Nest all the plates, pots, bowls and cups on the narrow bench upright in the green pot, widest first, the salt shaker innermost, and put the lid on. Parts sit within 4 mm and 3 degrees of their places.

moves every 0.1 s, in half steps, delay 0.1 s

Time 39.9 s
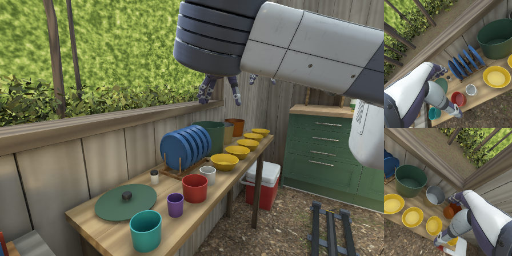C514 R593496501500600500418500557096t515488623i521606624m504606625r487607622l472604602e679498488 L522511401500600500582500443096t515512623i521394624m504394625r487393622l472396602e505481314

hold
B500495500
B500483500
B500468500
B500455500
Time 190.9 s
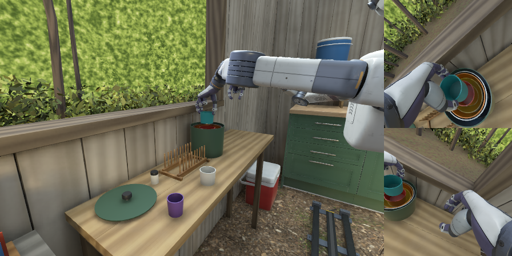C514 R565517525485597479418500557037t515521625i524573626m506573625r490541566l479539560e663514520 L519532486500600500577500436065t515492624i524412625m506412625r490458556l478459551e536488386

L503512499
L503530499
L501544498
L501554498
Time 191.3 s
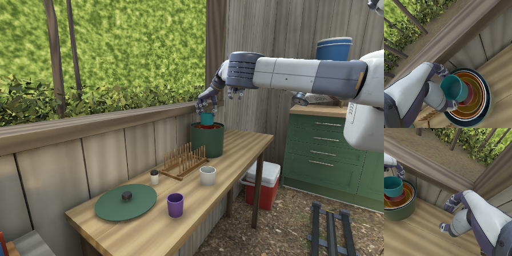C514 R565517525485597479418500557037t515521625i524573626m506573625r490541566l479539560e663514520 L519536486500600500577500436065t515492624i524412625m506412625r490458556l478459551e535491386

L501556498e497522501
L500548500
L500538500t501489500i500506500m500506500r500499499
L500526500t500496500i500502500m500502500r500499500
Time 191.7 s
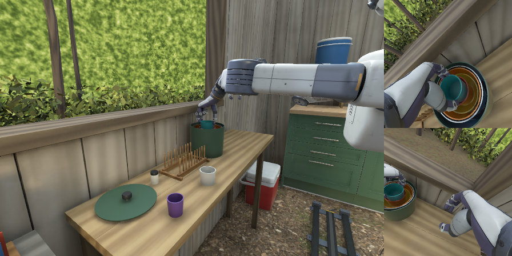C514 R565517525485597479418500557037t515521625i524573626m506573625r490541566l479539560e663514520 L519548485500600500577500436065t515492624i524412625m506412625r490458556l478459551e535495386

L500514500t500501500i500499500m500499500r500501500
Lt500503500i500497500m500497500r500501500
L500498500t500505500i500495500m500495500
L500480500t500508500i500494500m500493500r500500503l500501501
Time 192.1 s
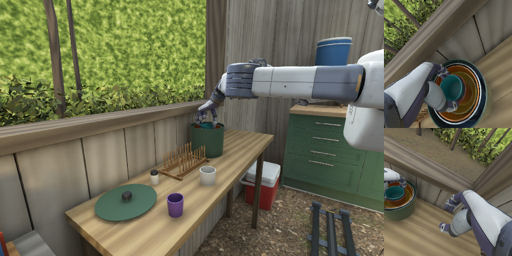C514 R565517525485597479418500557037t515521625i524573626m506573625r490541566l479539560e663514520 L519550485500600500577500436070t515495624i524410625m506410625r490458556l478459551e535496386

L500464500t500505500i500497500m500497500r500501504l501502506
L500464500r500501508
L500474500l500501502
L500486500r500500504l500500502
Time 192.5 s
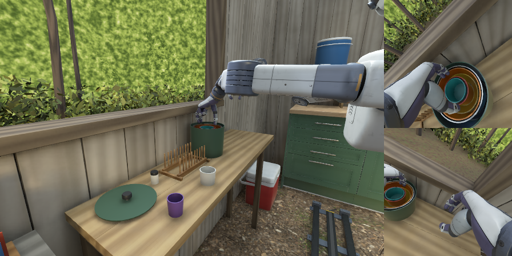C514 R565517525485597479418500557037t515521625i524573626m506573625r490541566l479539560e663514520 L519543485500600500577500436080t515501624i524406625m506406625r490460564l479461557e535494386

Lr500500502
hold
Ll500500502
Lm501500500
L499500493t501496500i500501500m501502500
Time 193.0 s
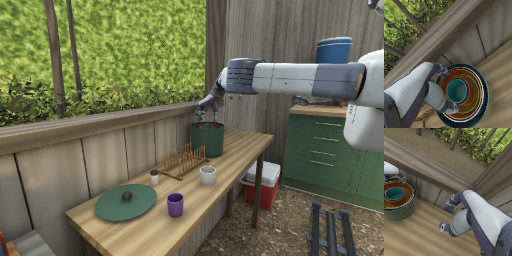C514 R565517525485597479418500557037t515521625i524573626m506573625r490541566l479539560e663514520 L519542485500600500577500436080t515501624i524406625m506406625r490460566l478461559e535493386

L498498478t501491501i500504500m500504500r500500499l501500499
L495494454500498500500t500497500i500502500m500502500r500500501l501500500e479488455
L492490426t500492500i500505500m500505500r500500499l501500499e469484434
L489490404500496500500t500502500i500501500m500501500r500500501l500500501e464488409
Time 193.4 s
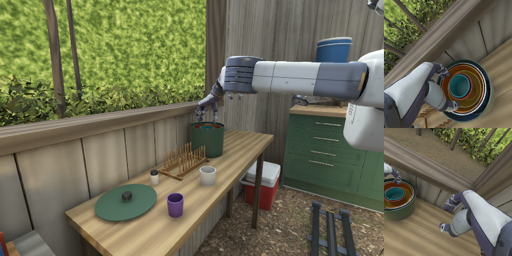C514 R565517526485597479418500557037t515521625i524573626m506573625r490541566l479539560e663514520 L519541474499600500577500437067t515493625i524410625m506411625r490460565l479461559e531491377

L490496395t500503500e467494404
L490504391499496497500e472498395
L490512391m500499500
L490520391500496500500
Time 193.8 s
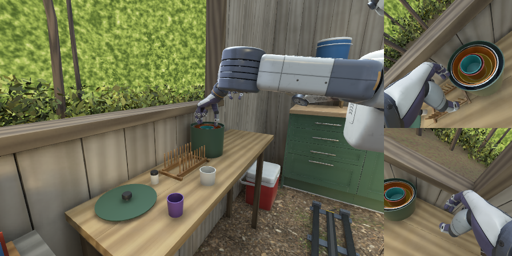C514 R565517525485597479418500557037t515521625i524573626m506573625r490541566l479539560e663514520 L517542455500600500579500438072t515497625i524410625m506410625r490460566l479461560e525491356

L491528393
L491536396498498499500
L490544400499496497500e504516403
L490550402
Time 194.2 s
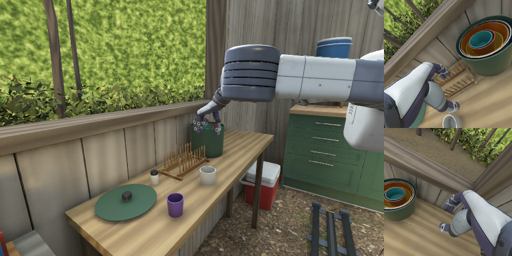C514 R565517525485597479418500557037t515521625i524573626m506573625r490541566l479539560e663514520 L515549434500600500580500440072t515497625i524410625m506409625r490460566l479461560e525495335

L490556402500496500500
L492558408
L491558414498498499500
L493550431498498499500
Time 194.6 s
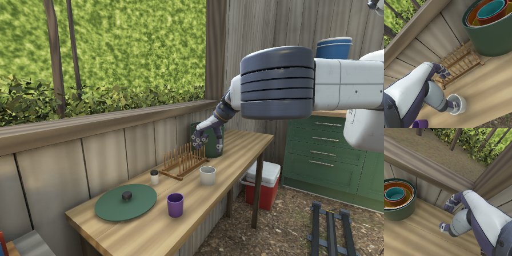C514 R565517525485597479418500557037t515521625i524573626m506573625r490541566l479539560e663514520 L514560415500600501581500442072t515497625i524410625m506409625r490460566l479461560e529500317

L497538451
L499522472500498500500
hold
hold
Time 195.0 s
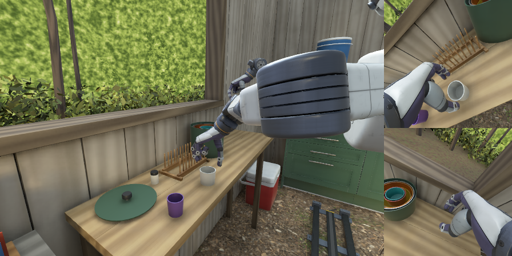C514 R565517525485597479418500557037t515521625i524573626m506573625r490541566l479539560e663514520 L514565408500600500582500443072t515497625i524410625m506409625r490460566l479461560e532502311

hold
L498508499
L498518499
L498532499e498506508
L497542501t500496500i500505500m500505500
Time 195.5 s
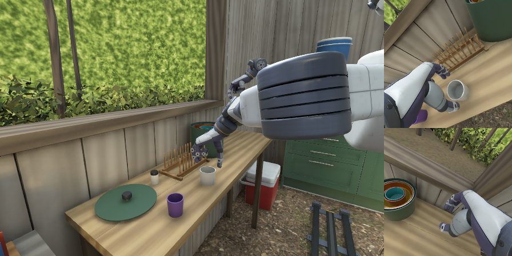C514 R565517525485597479418500557037t515521625i524573626m506573625r490541566l479539560e663514520 L513568407500600500582500443072t515497625i524410625m506409625r490460566l479461560e532503311

L497536501
L500524500t500496500i500505500m500505500
L500512500t500496500i500505500m500505500
Lt500496500i500505500m500505500
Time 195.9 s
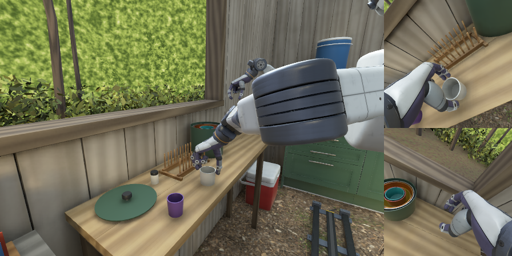C514 R565517525485597479418500557037t515521625i524573626m506573625r490541566l479539560e663514520 L513574407500600500582500443063t515493625i524415625m506415625r490460566l479461560e531505312

Lt500496500i500505500m500505500
Lt500496500i500505500m500505500
Lt500501500i499500500m500505500
Lt500497500i500501500m500501500
